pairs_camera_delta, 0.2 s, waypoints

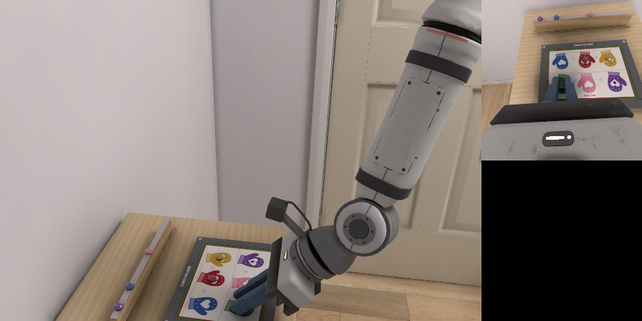R 2 206 708, -72 56 42, 15 -47 87, 12. Camera 548, -1 -88 -48

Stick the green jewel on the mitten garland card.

position x=+0 y=+4 z=+2 grip=-12
